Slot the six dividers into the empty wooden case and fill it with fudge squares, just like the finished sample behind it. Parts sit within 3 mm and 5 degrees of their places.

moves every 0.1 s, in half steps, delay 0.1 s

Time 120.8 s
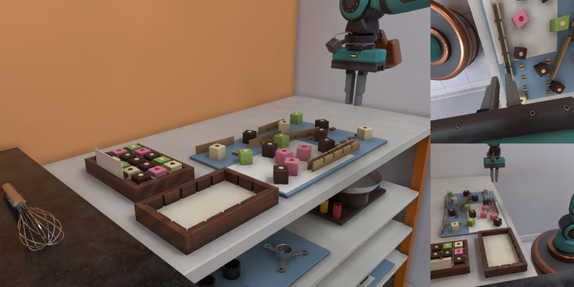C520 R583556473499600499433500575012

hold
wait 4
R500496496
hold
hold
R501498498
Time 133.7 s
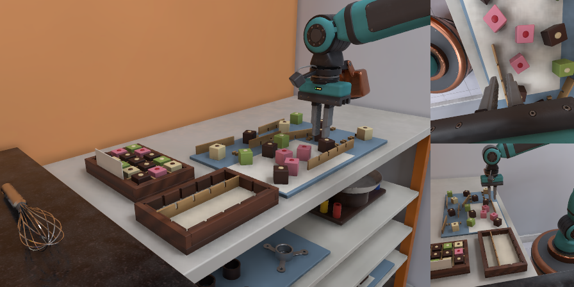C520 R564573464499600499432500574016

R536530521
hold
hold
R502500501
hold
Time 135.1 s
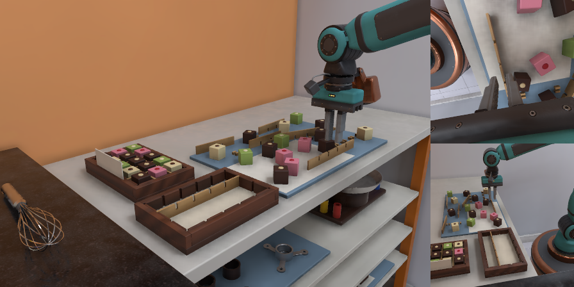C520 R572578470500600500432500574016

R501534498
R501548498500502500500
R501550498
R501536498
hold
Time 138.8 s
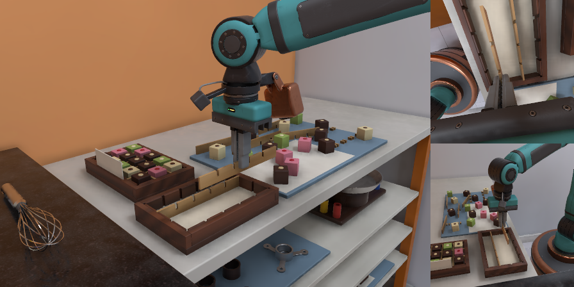C520 R509571416500600501432500574003

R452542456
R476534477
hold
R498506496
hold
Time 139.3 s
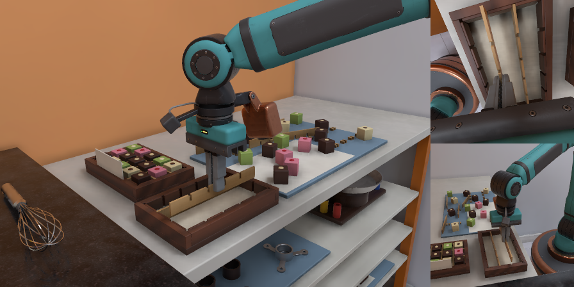C520 R499578407500600500432500574003

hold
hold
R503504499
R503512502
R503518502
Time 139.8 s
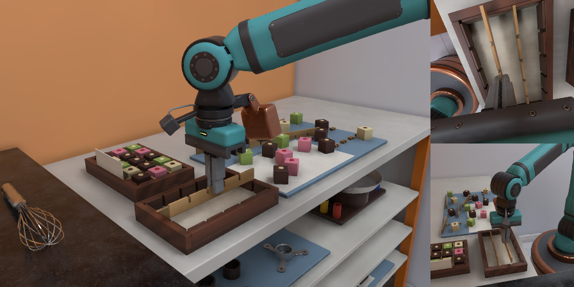C520 R498579407500600500432500574003

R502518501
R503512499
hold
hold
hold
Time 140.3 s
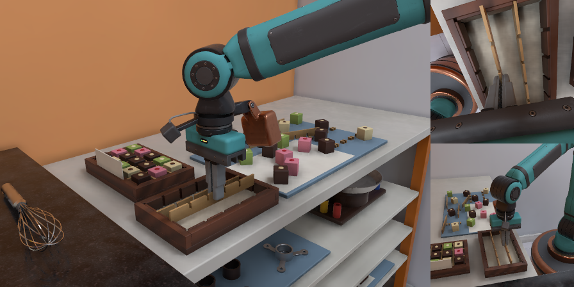C520 R498582407500600500432500574003

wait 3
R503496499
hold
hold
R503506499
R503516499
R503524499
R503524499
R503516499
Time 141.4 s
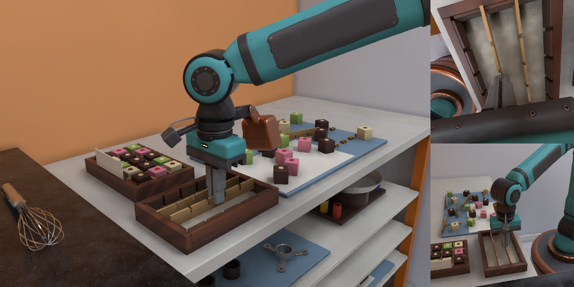C520 R498585407500600500432500574003

hold
hold
hold
R503500499500500500513
hold
hold
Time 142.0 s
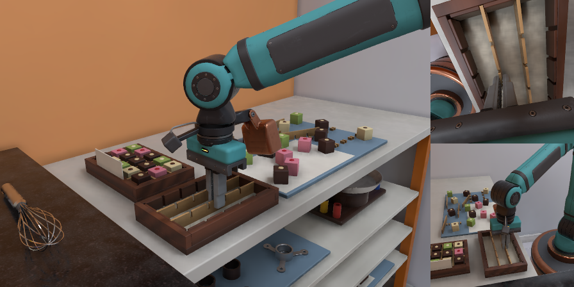C520 R499586407500600500432500574015

hold
R503484499
R503462499
R502438508
R501422522
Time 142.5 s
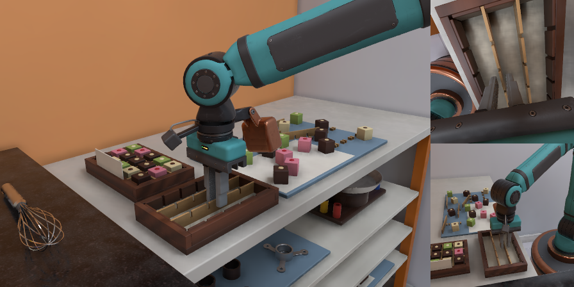C520 R499584407500600500432500574016

R501426549500502500500
R500440583500504500500
R501460614500506500500
R501478633500506500500
R500488642500506500500
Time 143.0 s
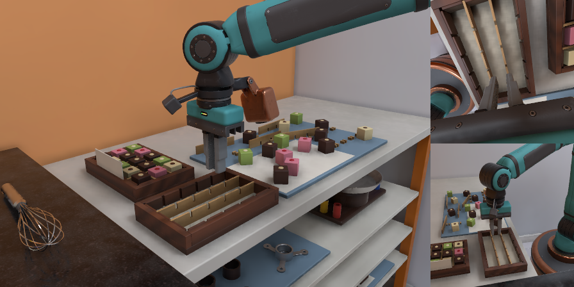C520 R498572421500600500434500575016

R502494643500506500500
R501496644502506501500
R501496644502506501500
R501498644502506501500
R500498646502506501500
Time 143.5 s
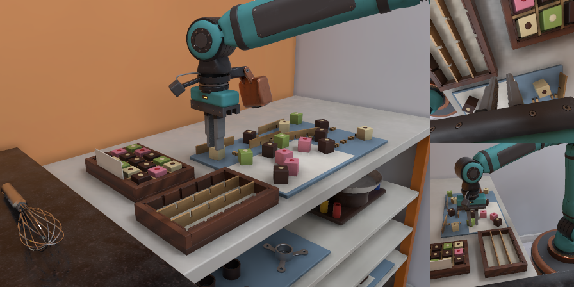C520 R498571449500600500437500577016

R500498646
R501498644500506500500
R500502642500506500500
R501512637
R501522617503504499500
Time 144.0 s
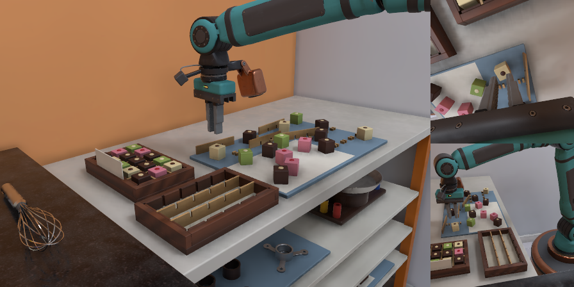C520 R498572477500600499440501580016

R502534587
R502532552
R502522524502502501500
hold
hold
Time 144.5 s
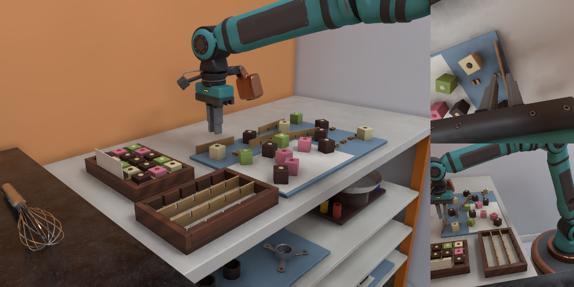C520 R498578491500600500441500581016

hold
R503516499
R503532499
R503548499
R502548501
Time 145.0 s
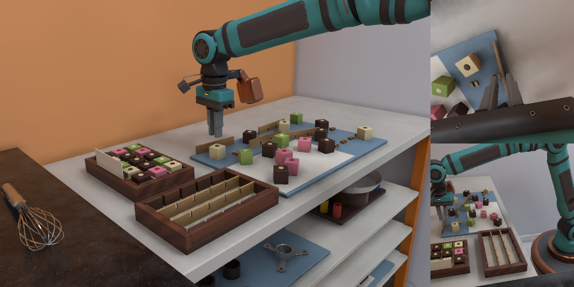C520 R498581491500600500441500581016

R503534499
hold
hold
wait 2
R503498499500500500484
hold
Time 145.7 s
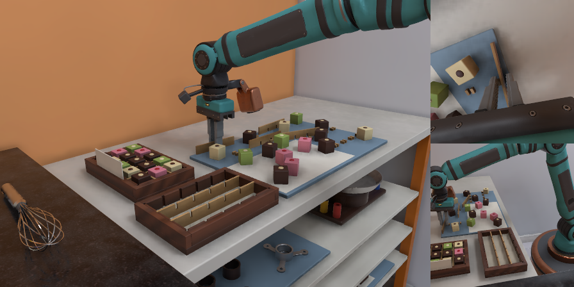C520 R498587491500600500441500581016

hold
hold
R501494498
R501486498
R501466498
R503440499
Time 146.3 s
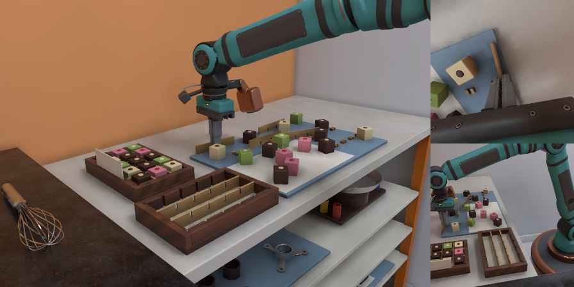C520 R498586491500600500441500581003

R501424491500494500500
R499422474500482500500
R494434450500468500500
R491452428500458500500
R489470412500452500500
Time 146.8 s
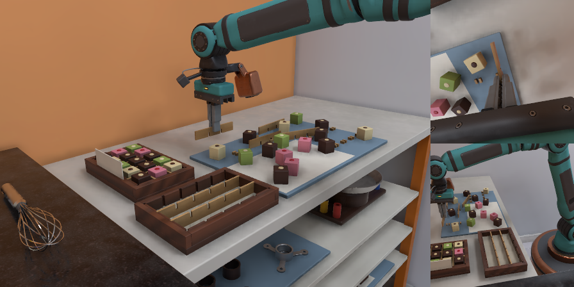C520 R498574488500600500435500576003

R488482405500450500500
R488490402499448502500
R488494402499448502500
R489496401499448502500
R487496400500450500500
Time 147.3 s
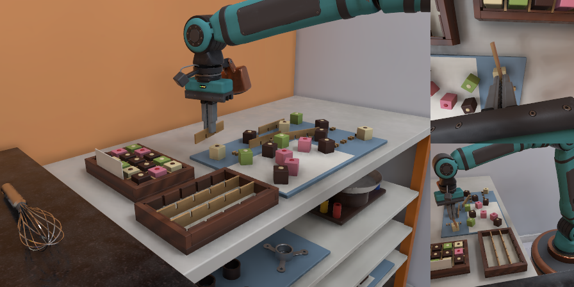C520 R495571471500600500414500551003

R487498400500450500500
R487496400500448500500
R489498401500448500500
R488496402500448500500
R489496401499448502500
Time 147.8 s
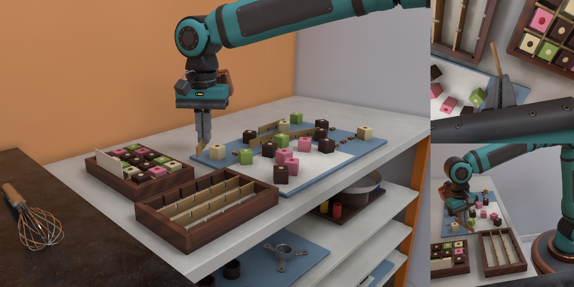C520 R492571451500600501402500518003

R488496402499448502500
R486498401497450501500
R487498400500450500500
R487498400500450500500
R489496401500448500500
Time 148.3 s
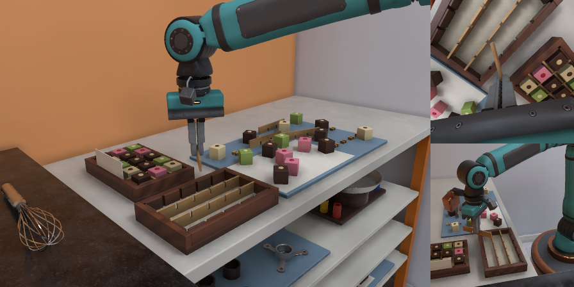C520 R488571432500600500401500483003

R488496402500448500500
R488500402498448499500
R488506402497448501500
R488514402499450502500
R489524415499456502500
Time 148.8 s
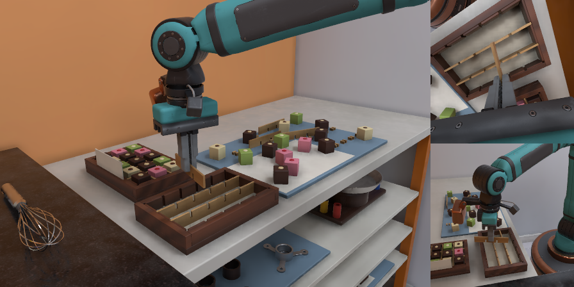C520 R485571413500600501414501450003

R493536433500468500500
R496536459
R498526476
R501510491499496502500
R502502497
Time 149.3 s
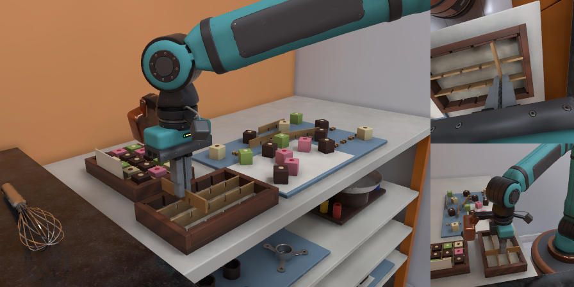C520 R483577401500600500426501433003

hold
R503498499500500500500
hold
R503500499
R501508498
R501514498
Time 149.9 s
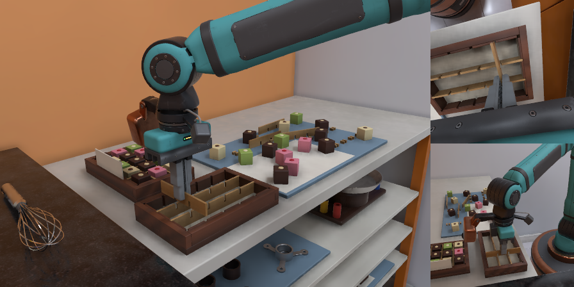C520 R483578400500600500427500432003

R501518498
R503516499
hold
hold
hold
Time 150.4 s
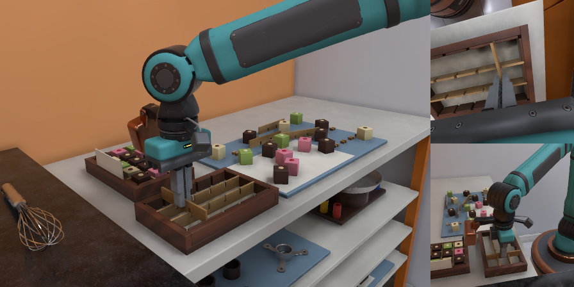C520 R483581400500600500427500432003

hold
R501506498
R501516498
R501526498
R502526501
R503518499
R503510499
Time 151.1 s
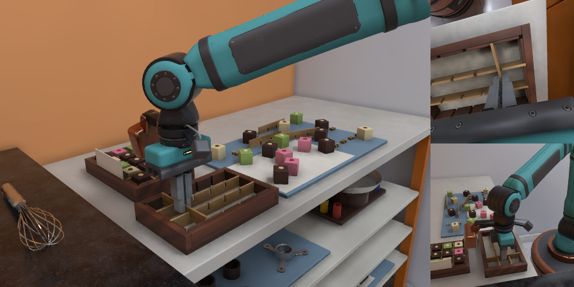C520 R483585400500600500427500432003

R503502499
hold
hold
R503500499500500500513
hold
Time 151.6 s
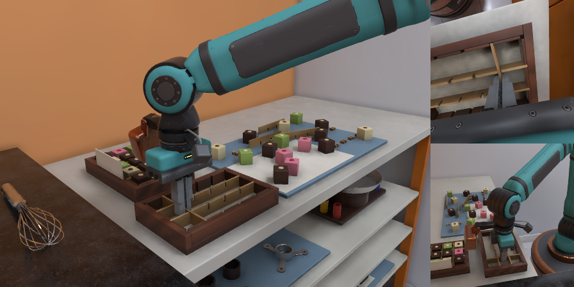C520 R483586400500600500427500432004

hold
hold
R503484499
R503462499
R505438507500494500500
R511422520500484500500
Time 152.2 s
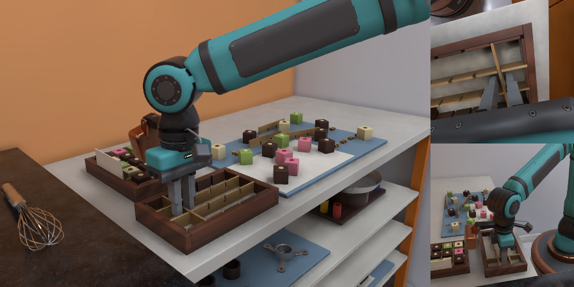C520 R483585400500600500427500432016

R525424545500472500500
R538438573500462500500
R552460598500454500500
R559478613500450500500
R562490620500448500500
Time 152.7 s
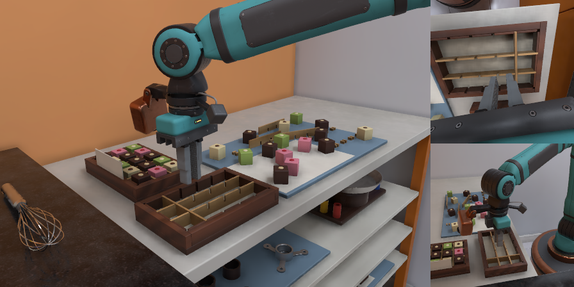C520 R488573410500600500440500420016

R562494620500448500500
R562496620502448501500
R562496620502450501500
R564496621502450501500
R564496621501450498500
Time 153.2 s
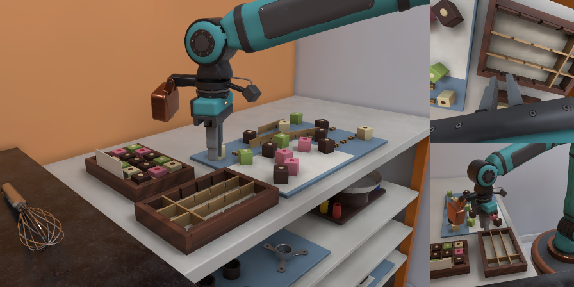C520 R500572433500600500471500404016

R564498621501448498500
R563498622501448498500
R563498622502448501500
R563496622502448501500
R564496621502448501500
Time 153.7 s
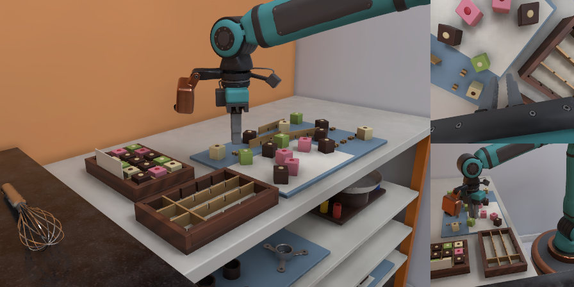C520 R512572457500600500506500400016

R564498621500448500500
R564498621501450498500
R563500622501450498500
R562502620503450499500
R561510617502450501500
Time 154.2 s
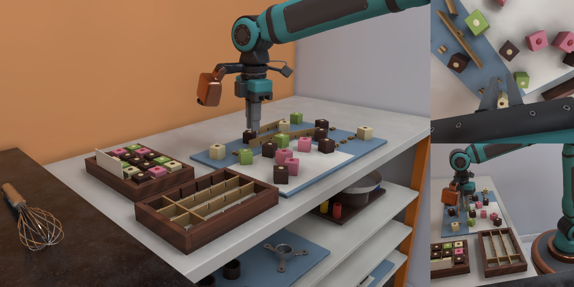C520 R524572481500600499540500408016

R553522603500456500500
R541534577500468500500
R526534547
R515524522
hold
